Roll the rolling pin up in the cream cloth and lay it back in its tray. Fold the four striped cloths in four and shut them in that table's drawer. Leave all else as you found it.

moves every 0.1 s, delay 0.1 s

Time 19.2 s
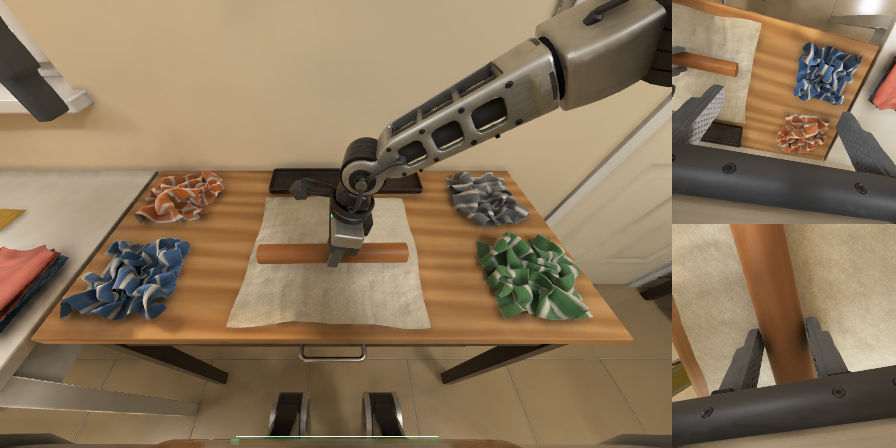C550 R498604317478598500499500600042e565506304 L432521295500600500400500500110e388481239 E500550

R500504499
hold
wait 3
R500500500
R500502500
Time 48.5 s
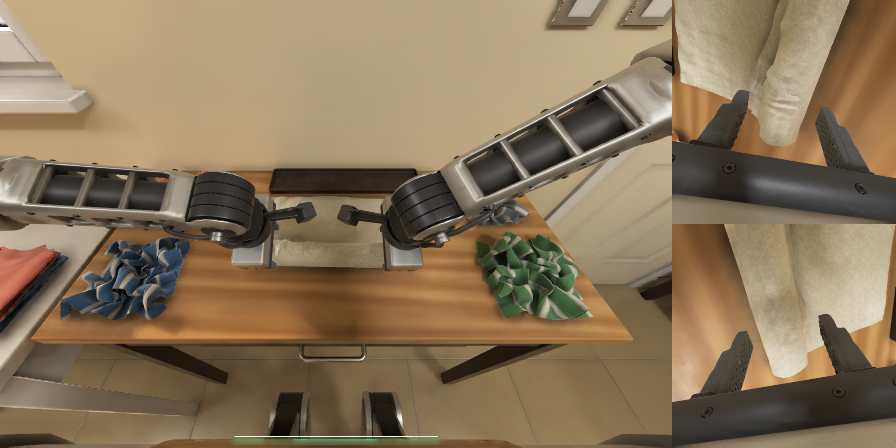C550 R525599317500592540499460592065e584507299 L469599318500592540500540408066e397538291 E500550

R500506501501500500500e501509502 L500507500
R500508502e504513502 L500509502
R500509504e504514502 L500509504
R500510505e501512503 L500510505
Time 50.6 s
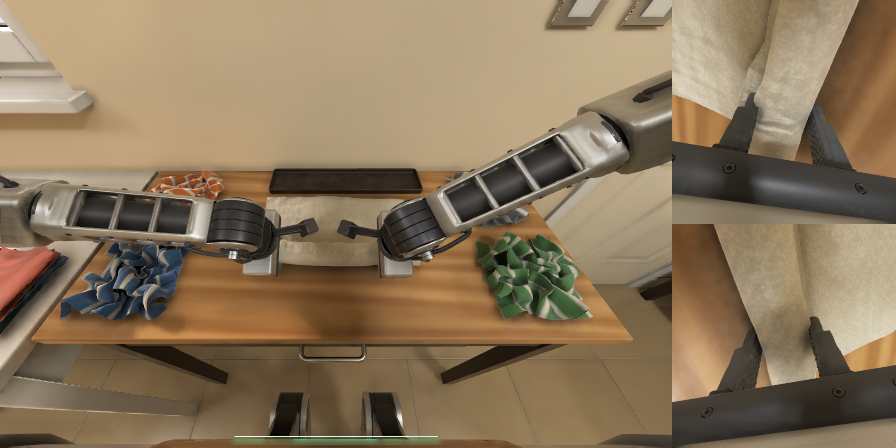C550 R525609321500591541500459591044e584518302 L469609321500591541500541409045e399543291 E500550

hold
hold
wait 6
R500499500497499500500 L500498500497500500500
R500496500494500500500e506500497 L500495500495500500500
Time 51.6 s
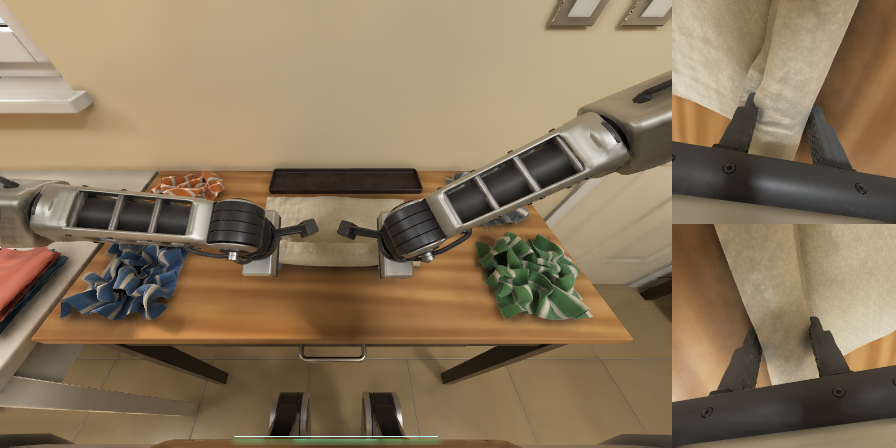C550 R525609321500591541499459591044e584518302 L469609321500591541500541409045e399543291 E500550

R500493500493500500500e508500496 L500492501494499500500
R500491499492499500500e506497497 L500491500492499500500e501489504
R500490500491500499500e503494498 L500490500491500499500
R500491500490500499500 L501491500490500499500
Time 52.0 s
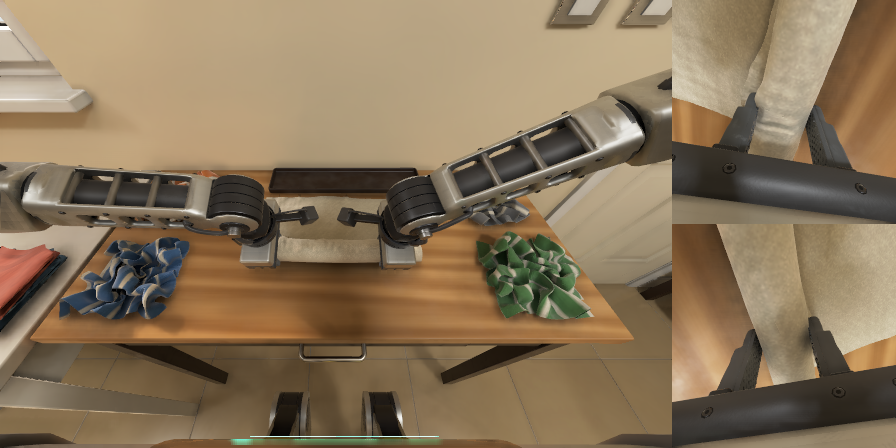C550 R525606321500595530499470595044e587517300 L469606321499595530500530405045e399540292 E500550

R500494499489500500500 L500493500490499500500
R500496499489500501500 L500495500490500500500
R500498500489499500500 L501497501489500499500
R500499501488500499500 L500499501488499500500
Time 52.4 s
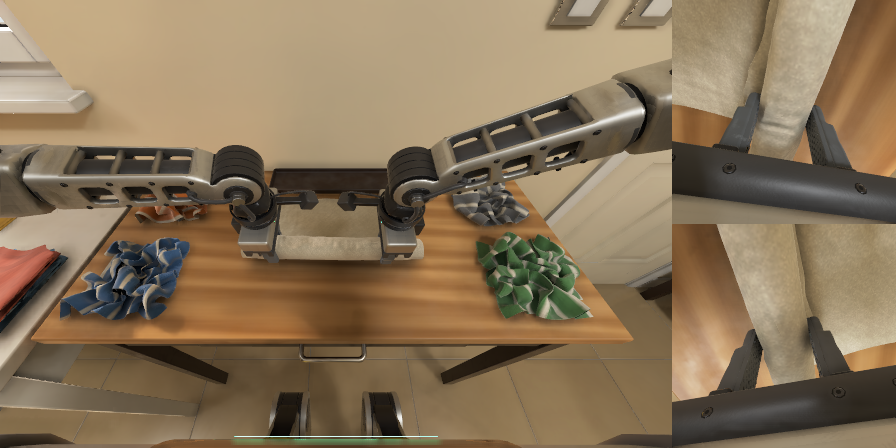C550 R525604320500599514500486599044e588516300 L469603321500599514500514401045e400538293 E500550

R500500501486500500500 L500500501487499500500
R500500500485500500500 L500500501485500500500
R500499500484500500500 L500499501484500500500
R500499501484500500500 L500499501484499500500
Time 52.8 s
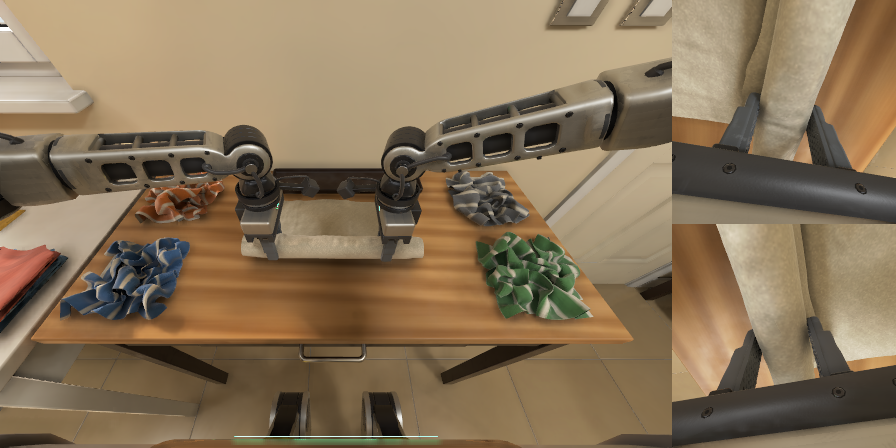C550 R525603321501600492500508600044e586519301 L469603321499600492500492400045e403538295 E500550

R500499502483500500500 L500499502483499500500
R500499502482500500500 L500498502483500500500
R500498502483500500500 L500498502483500500500
R500498501484500499500 L500499501483499500500
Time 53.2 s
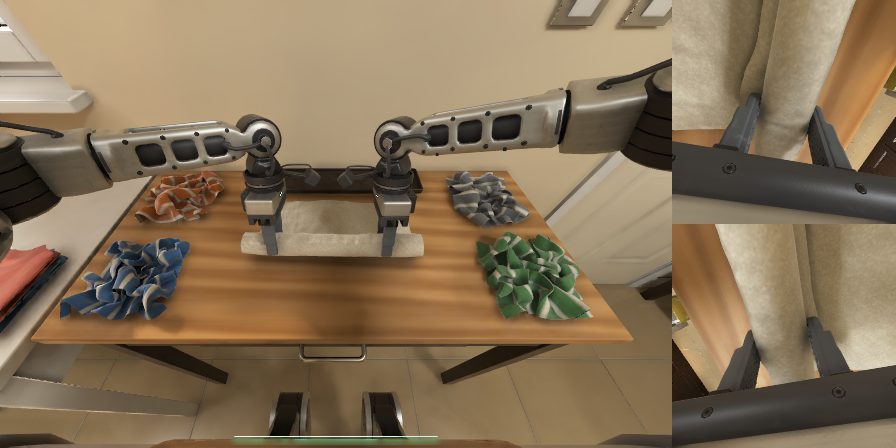C550 R525603322500594466500534594044e582524303 L469603322500594466500466406044e410539299 E500550

R500498501484500499500 L500498501484500499500
R500498502485500500500 L500497502486500499500
R500497502487500500500 L501498502487500500500
R500498502489500500500e480505505 L501498501488500500500
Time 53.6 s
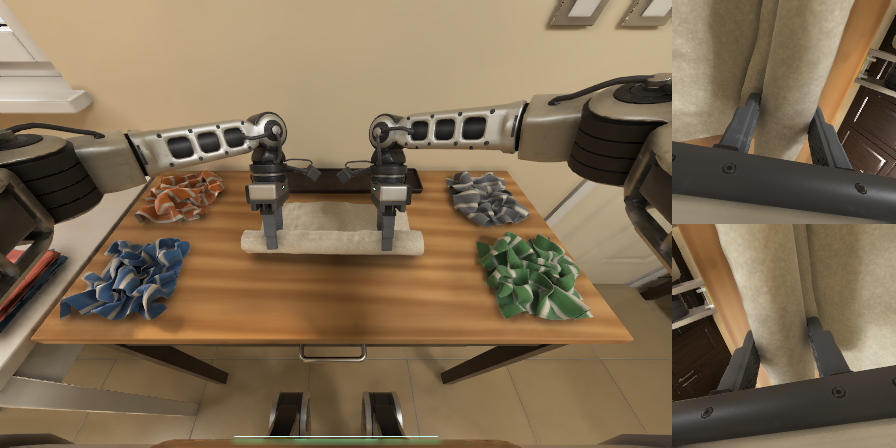C550 R525602323501582442500558582044e572532306 L469602323500582443500443418045e420543303 E500550

R499498502491500500500 L500498501491500500500
R499498502493500500500 L500498501493500500500e512498504
hold
L501499501499500500500
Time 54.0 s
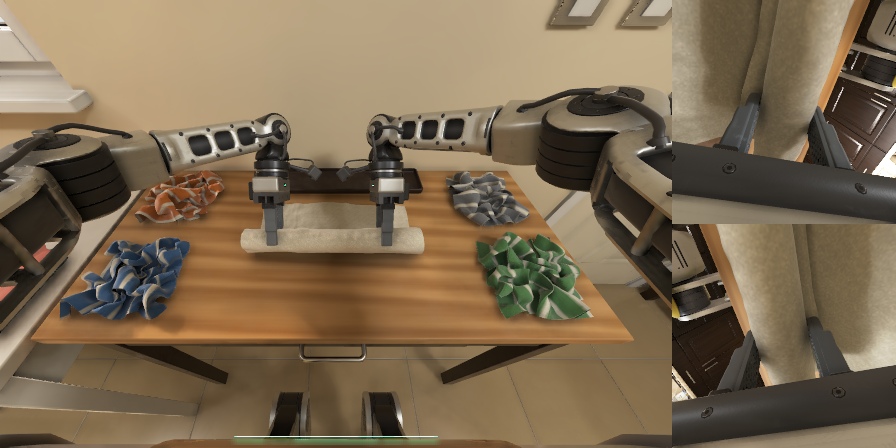C550 R525601323501575434499566575044e567533307 L469601323500575434500434425045e425543304 E500550

hold
hold
R500500502 L500501502
R500501505 L500502505
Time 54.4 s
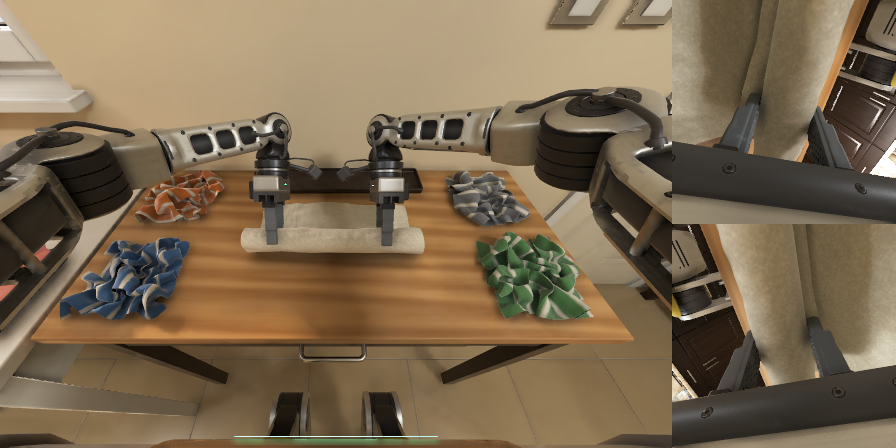C550 R525601323501575434499566575044e567534307 L469601324500575434500434425045e425543304 E500550

R500503508 L500503507
R500503508 L500503508
R499502508 L500502508
R500503508 L500503508
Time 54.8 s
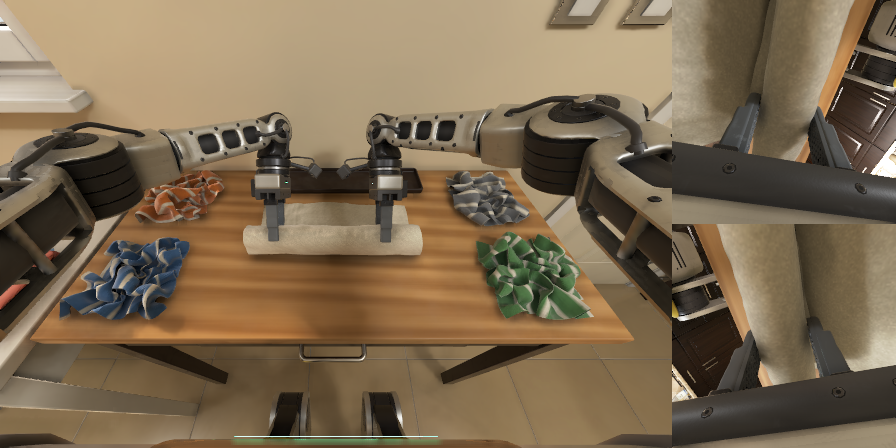C550 R525602326501575434500566575044e564535307 L469602327500575434500434425045e428544305 E500550

R500505506 L500504507
R500505505 L500505505
R500505505 L500505504
R500506504 L500505503
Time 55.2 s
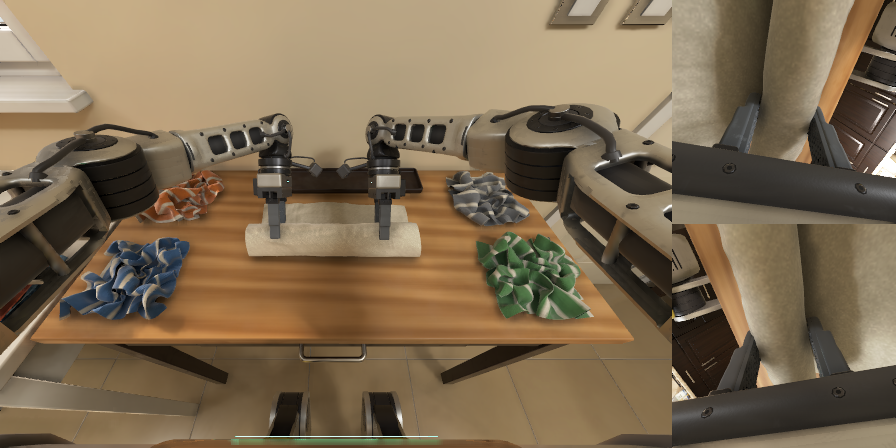C550 R525604329501575434500566575044e560538308 L468604330500575434500434425045e433545306 E500550

R500505503 L501505503
R500503501 L500504502
L500502499
R499500497 L500500497
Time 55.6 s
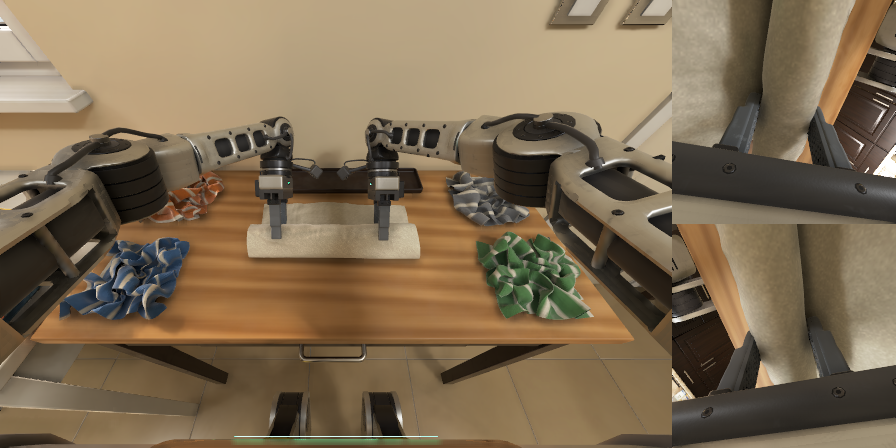C550 R525606330501575434500566575044e558540307 L469606331500575434500434425045e435546306 E500550

R500500494 L500500495
R500500493501500500500 L500500492
R500500491 L500500490501499500500
R500500490501500500500 L500499490
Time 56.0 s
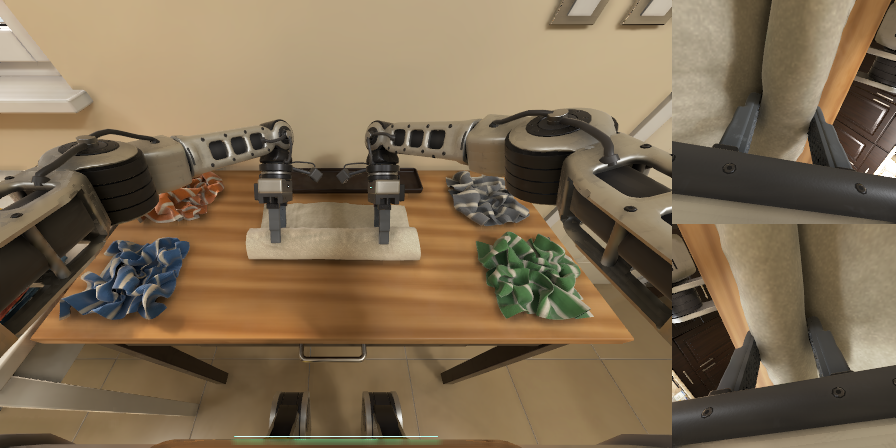C550 R525607327501575434500566575044e560539307 L469607328500576435500435424045e432546305 E500550

R500499489502500500500 L501499489501500500500
R500500488 L501500489502500500500
R500500489501501500500 L500500489
R500500490502501500500 L500500490501500500500
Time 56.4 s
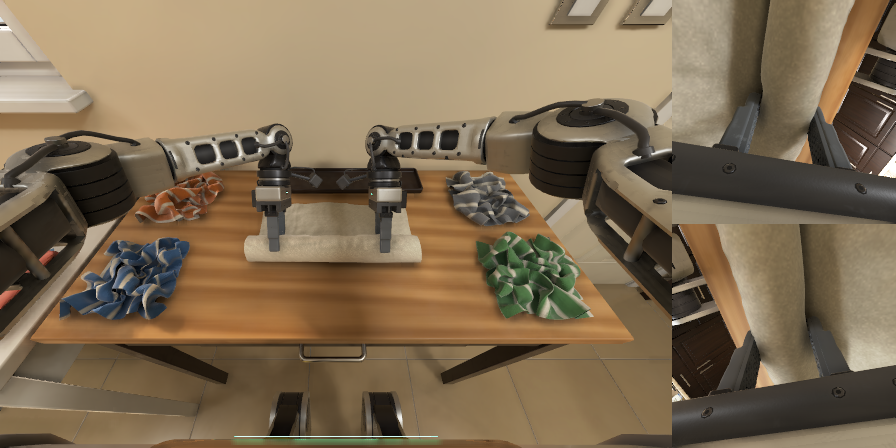C550 R525607322501577436500564577044e567536307 L469607323500577437500437423045e425545304 E500550

R500500492502500500500 L500500492502500500500
R500500494502500500500 L500500494502499500500
R500500496503500500500 L500501496503499500500
R500501497505500500500 L501501497505500500500
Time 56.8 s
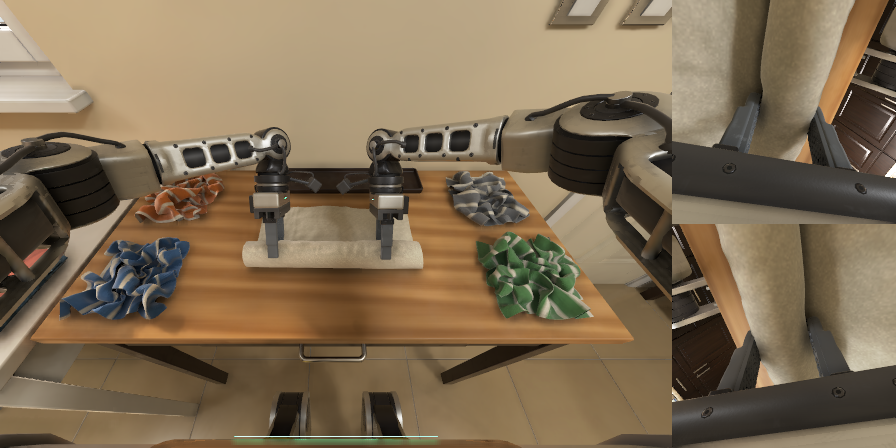C550 R525607319501579439500561579044e571534306 L469607320500579439500439421045e421545302 E500550

R500502498506500500500 L500502498506500500500
R500503499507500500500 L500503499507499500500
R499503499507500501500 L500503500507499500500
R499502499505500501500 L500502500505500500500
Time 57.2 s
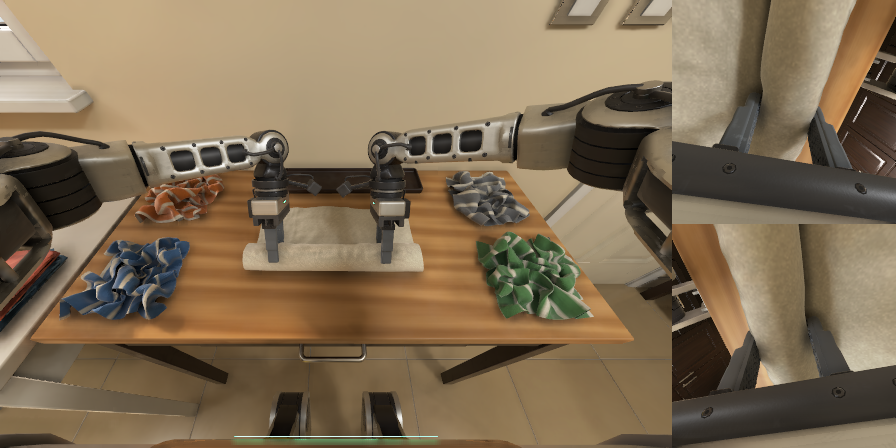C550 R525608318501585447500553585044e575532306 L469608319500585447500447415045e417544301 E500550

hold
R500501500501500500500 L500500500501499500500
hold
hold
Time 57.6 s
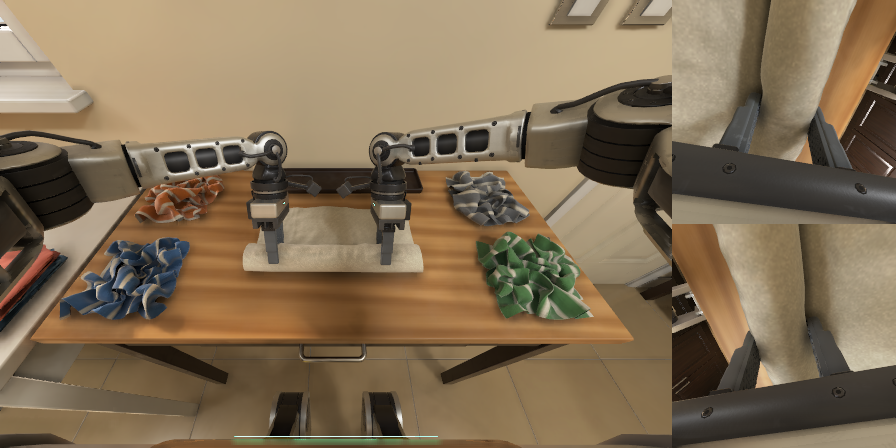C550 R525608318501587450500550587044e576531305 L469608319500587450500450413044e415543301 E500550

hold
R500500499500500500506 L500500499500500501505
R500500498 L500500498
R500500497500500500515 L500500498500500500515
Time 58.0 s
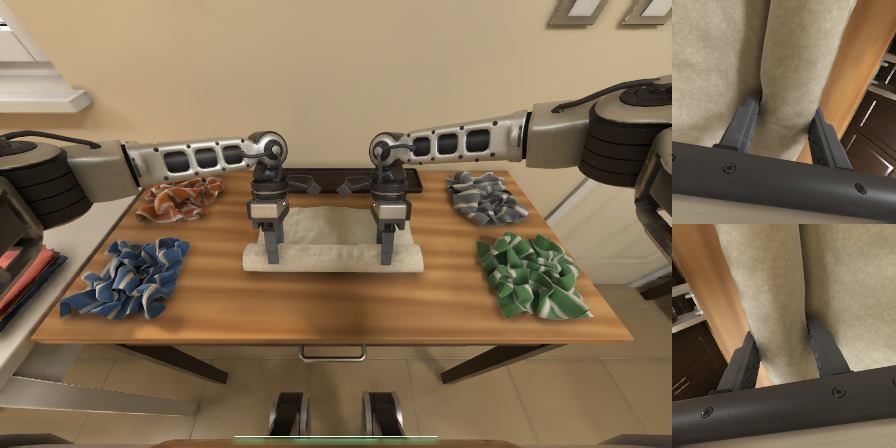C550 R525608318501587450500550587044e576531305 L469608319500587451500451413045e415543301 E500550

R500499497 L500499498
R500499499 L500499499
R500497501e499495501 L500496501
R500493503501500500500 L500493502
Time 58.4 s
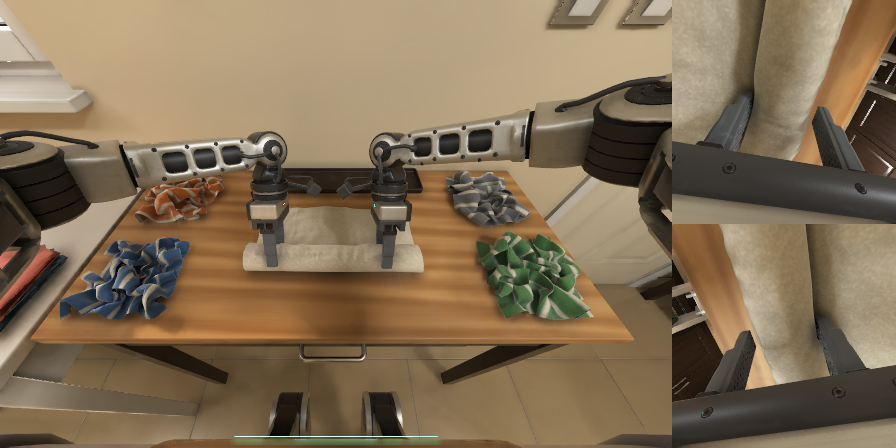C550 R525608317501587450500550587059e577530305 L469608318500587451500451413060e414543300 E500550

R500490505 L500490504501500500500
R500488506501500500500 L500487506502500500500
R500486507502500500500 L500486507503500500500
R500486506503500500500 L500487506503500500500
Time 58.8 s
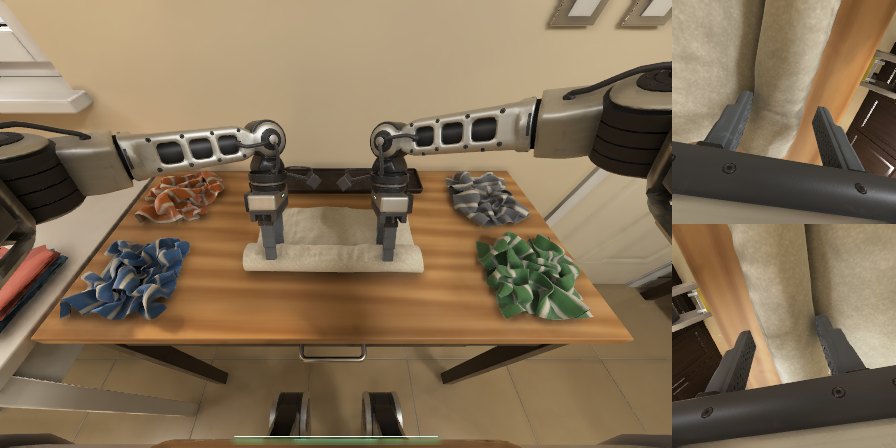C550 R525603320501588452500548588059e577527305 L469603320500588452500452412060e414541301 E500550

R500489505503500500500 L500489505503500500500
R500491504504500500491 L500491504503500500491
R500495501505500500500 L500494501505500500500
R500497498507500500492 L500497498508500500489
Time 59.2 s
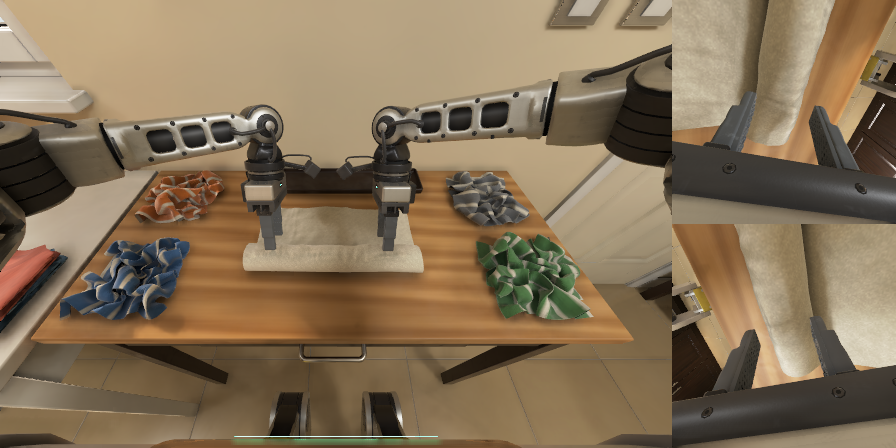C550 R525599322501590457500543590050e578524305 L469599322500590457500457410051e413538301 E500550

R500498494510500500500 L500499494510500500500
R500499492513500500490 L500499491512500500490
R500499490515500500500 L500499490514500500500
R500499489515500500491 L500499489515500500491
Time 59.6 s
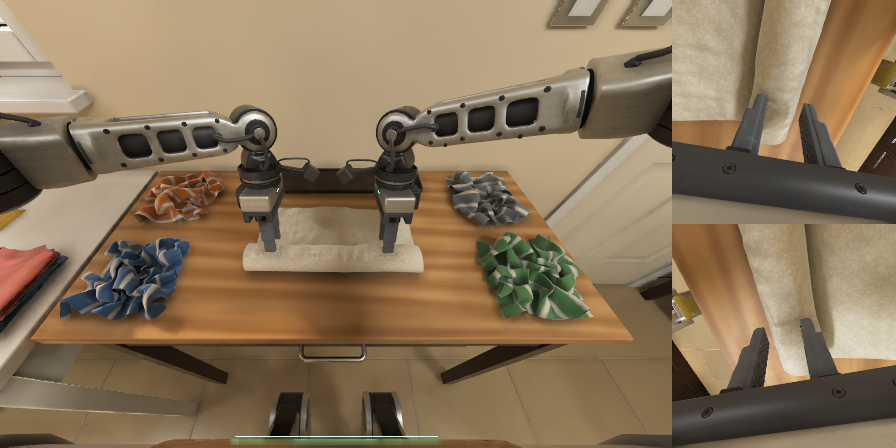C550 R525598319501596473500527596032e583519302 L469598319500596473500473404032e408536298 E500550

R500499489514500500500e507483493 L500499489515500500500
R500499490513500500491 L500499490514500500491e489491493
R501499491511500500500 L500499492511500500500e493494495
R501499493508500500500 L500499494508500500500e495499496
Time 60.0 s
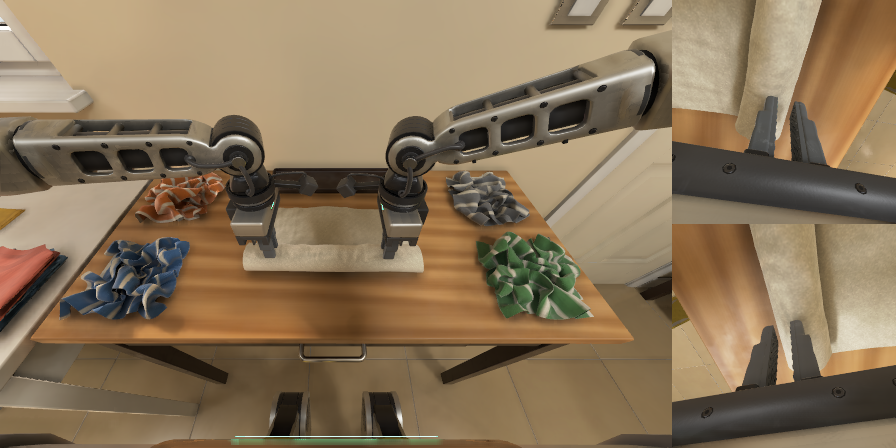C550 R525598314501600494500506600014e587512299 L469597315500600495500495400014e401533294 E500550

R500500497504500500500 L500500496e497498498
Le500498500
R500500500
hold
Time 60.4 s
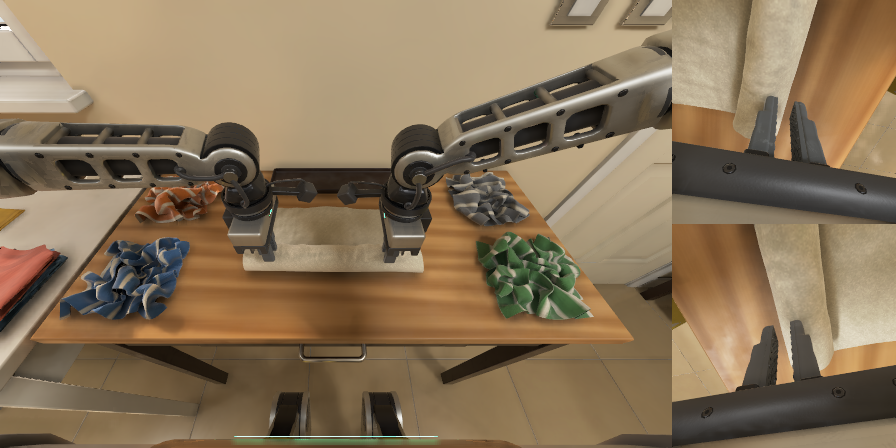C550 R525597313500600500500500600014e587509298 L469597313500600500500500400014e400532293 E500550

R500500500 L500501500
R500503500 L500504500
R500507501 L500507500
R500509501 L500508501
R500510500 L500510501
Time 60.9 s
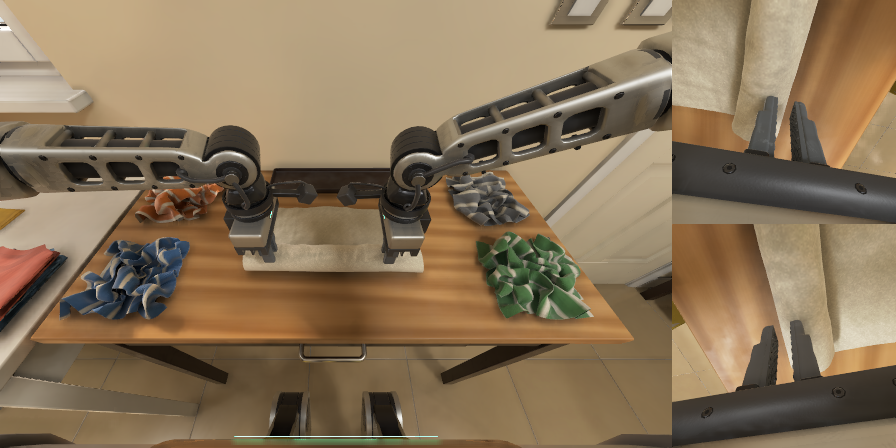C550 R525599313501600500500500600014e587511299 L469599313500600500500500400014e400533293 E500550

R500509500 L500509500
R500507501 L500507500
R500503503 L500503503
R500501505 L500501505
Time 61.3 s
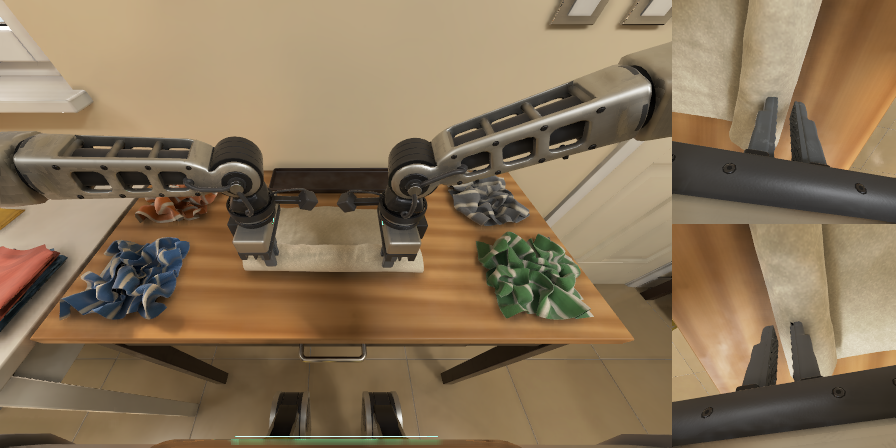C550 R525602313501600500500500600014e586512300 L469602314500600500500500400014e400534293 E500550

R500501507 L500500507
R500500507 L500500507
R500500508 L500500508
R500500510 L500500509
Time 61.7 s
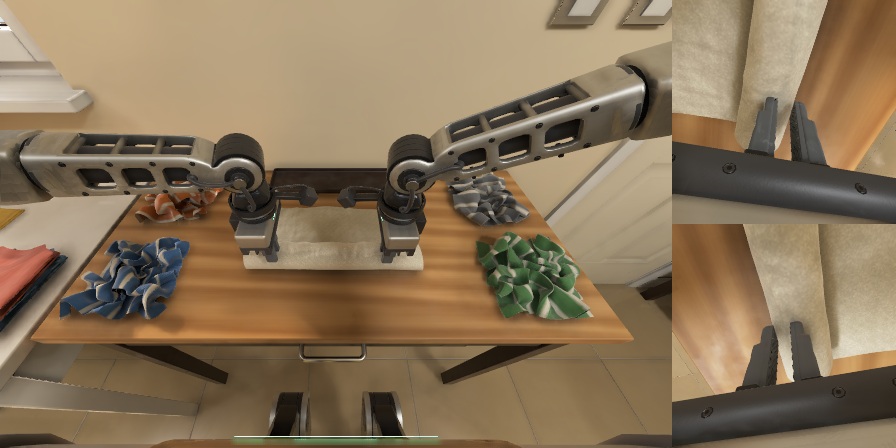C550 R525602316501600500500500600014e586513300 L469602316500600500500500400014e401534294 E500550

R500500510 L500500510
R500500511 L500500511
R500500511 L500500512
R500500511 L500500512
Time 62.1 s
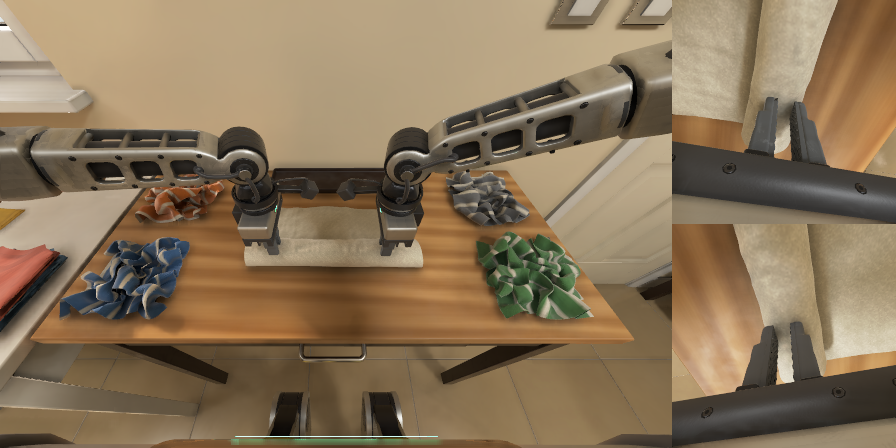C550 R525602321500600499500501600014e585514300 L469602321500600500500500400014e403534295 E500550

R500500512 L500499511
R499500512 L500499511
R499500512 L500500512
R500500512 L500500513
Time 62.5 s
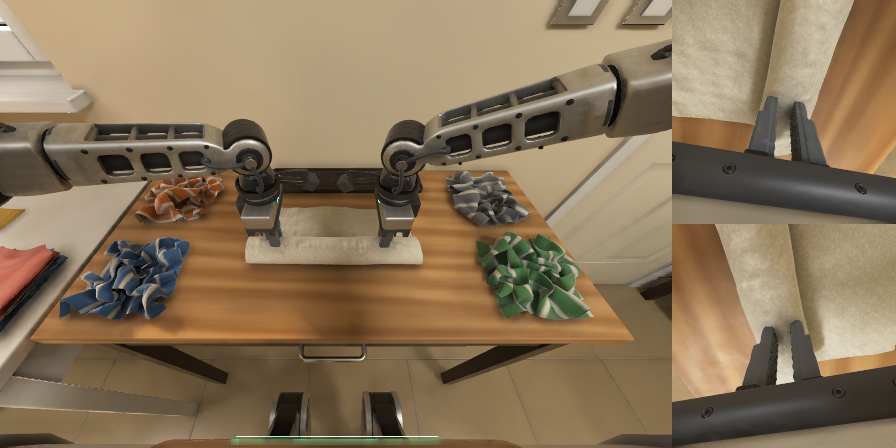C550 R525602325501600499499501600014e584515301 L469602326500600500500500400014e404534296 E500550

R500500512 L500500512
R500500512 L500500511
R500500511 L500500511
R500500510 L500500511
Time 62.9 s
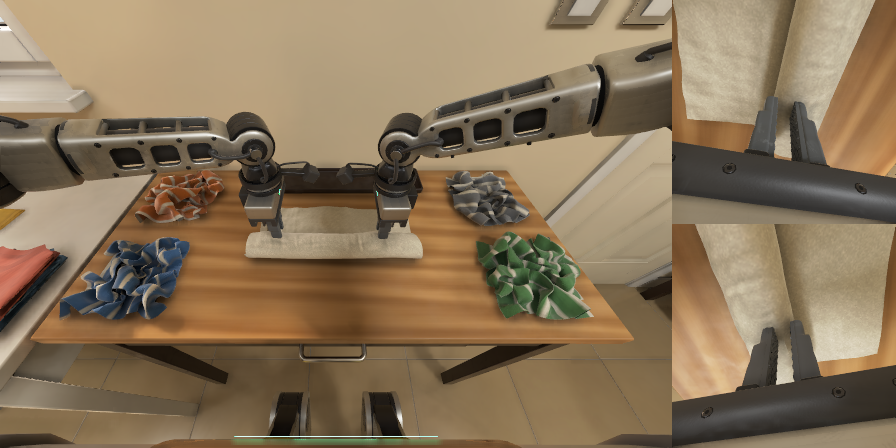C550 R525602331500600499500501600014e583516302 L469602331500600500500500400014e406535297 E500550

R500501510 L500501510
R500501510 L500501509
R500501509 L500501509
R500501508 L499501508
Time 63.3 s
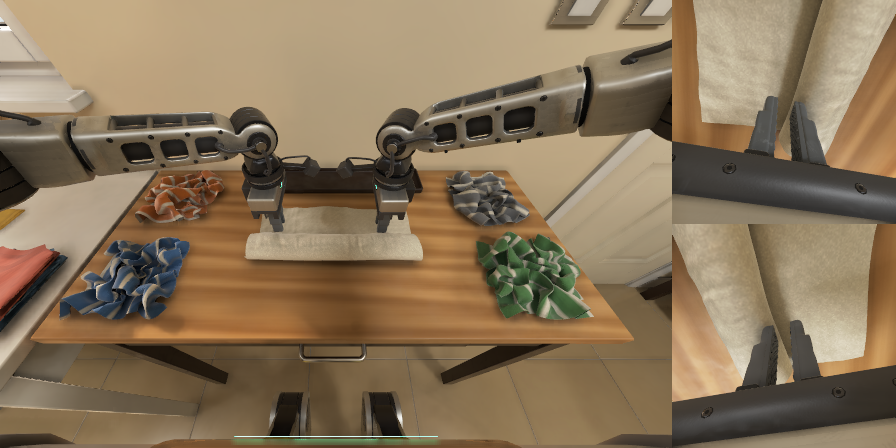C550 R525602335501600499500501600014e581517303 L469602336500600500500500400014e408535298 E500550

R500501507 L500501507
R500501506 L500501506
L500501503
R500500501
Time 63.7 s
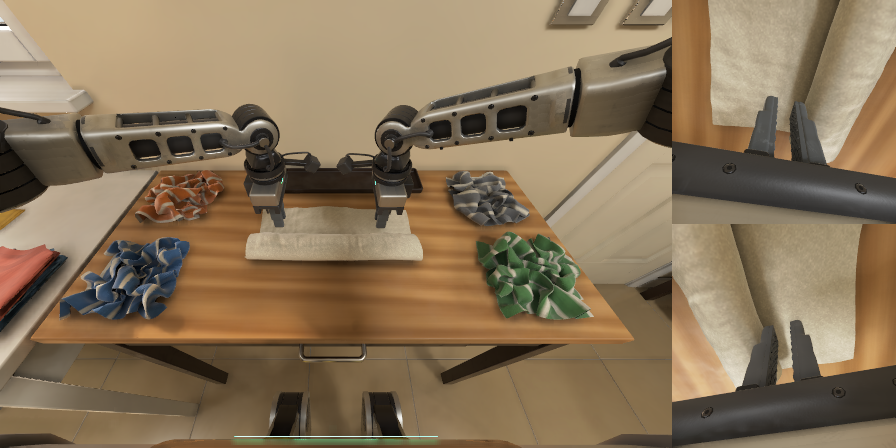C550 R525603339501600499500501600014e580519303 L469603339500600500500500400014e409535299 E500550

R500497500 L500497500
R500494500e500494499 L500494500
R500492500e499492499 L500492500
R500492499 L500492499
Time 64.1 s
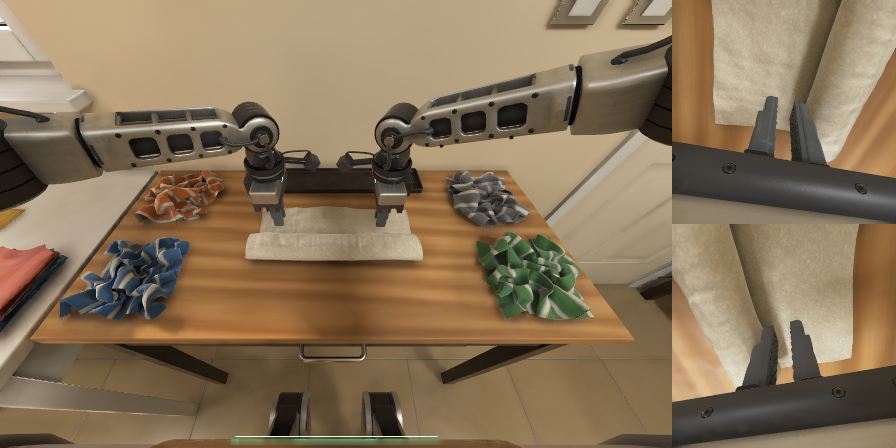C550 R525602339500600499500501600014e580517303 L469601339500600500500500400014e409535299 E500550

R500494494 L500493494
R500496488 L500495488
R500497482 L500497481
R500497477 L500498477
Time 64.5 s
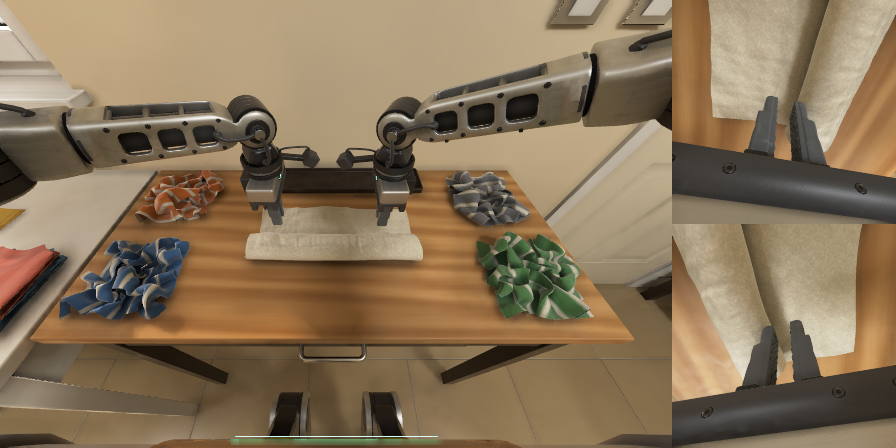C550 R525599336501600499500501600014e581515302 L469598336500600500500500400014e408533298 E500550

R500498478 L500498478
R500499482 L500499483
R500499490 L500500490
R501500497500500500500
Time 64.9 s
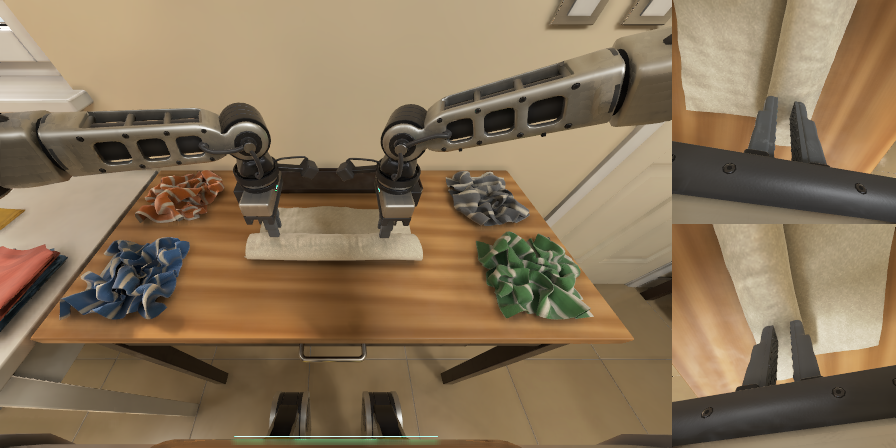C550 R525598326500600500500500600014e585512300 L469598327500600500500500400014e404533296 E500550

L500500500
hold
L500500500
R500503496 L500503496
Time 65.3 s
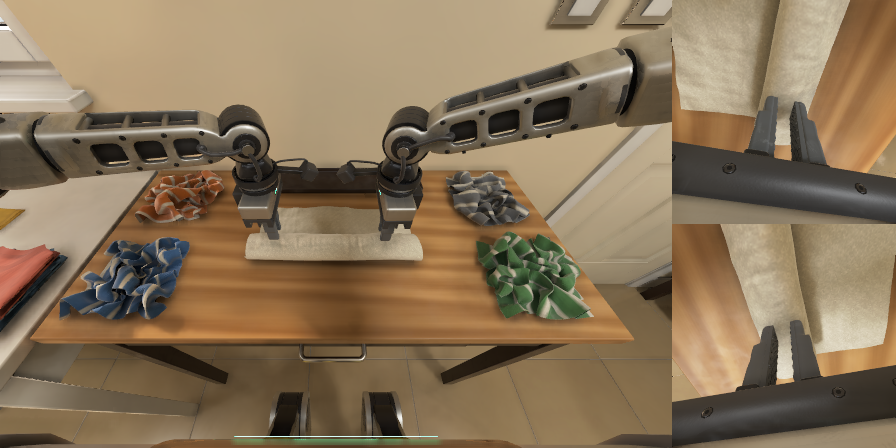C550 R525598326500600500499500600014e585512300 L469598326500600500500500400014e404533296 E500550

R500506492 L500507492
R500509489 L500509490
R500510488 L500510488
R500509489 L500509489
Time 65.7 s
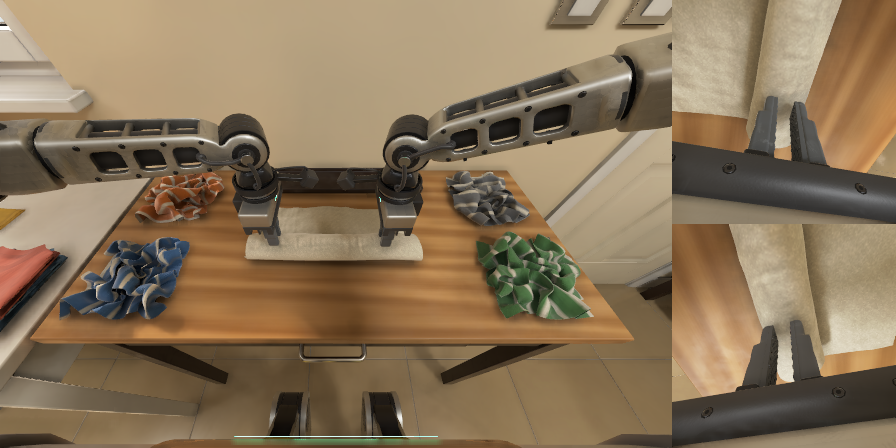C550 R525600323501600500499500600014e585513300 L469600323500600500500500400014e403534295 E500550

R500507491 L500507492
R500504497 L500504498
R500503503 L500502503
R500502507 L500502507e502496502
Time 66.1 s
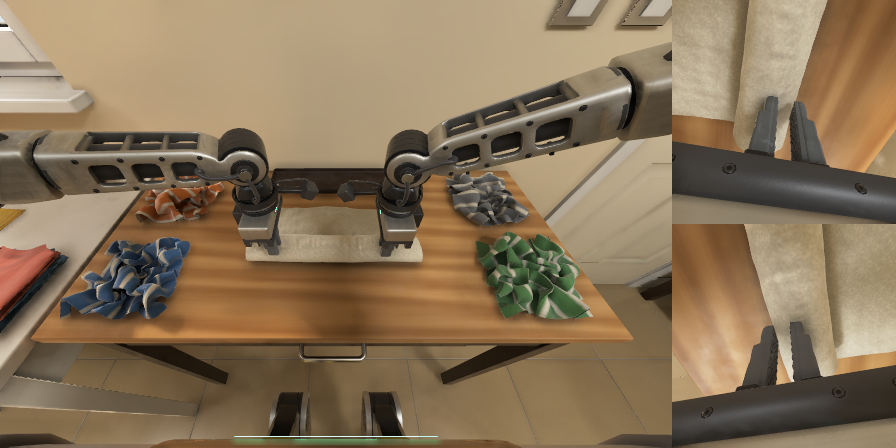C550 R525603320500600500499500600014e586514301 L469603320500600500500500400014e402536295 E500550

R500502508 L500501509e504496503
R500502509 L500501509
R500502509 L500501509
R500502510 L500501510
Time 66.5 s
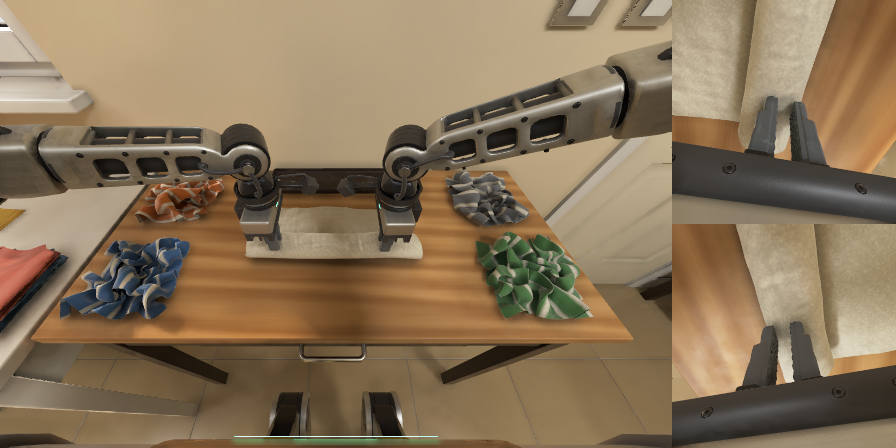C550 R525602323500600500500500600014e585514301 L469602323500600500500500400014e403534295 E500550

R500502511 L500501512
R500502511 L500501512
R500502511 L500501512
R500502512 L500501512
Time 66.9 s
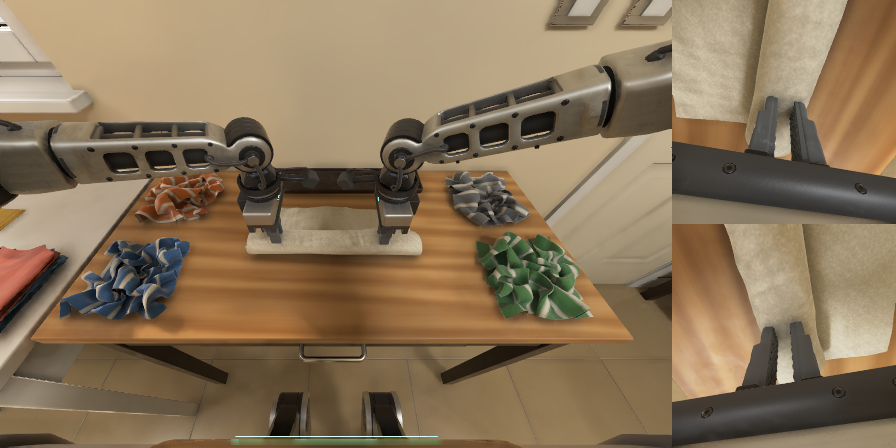C550 R525602328500600500500500600014e584515301 L469602328500600500500500400014e405535297 E500550

R499502513 L500501513
R499502512 L500501513
R500502512 L500500512
R500502512 L500501512
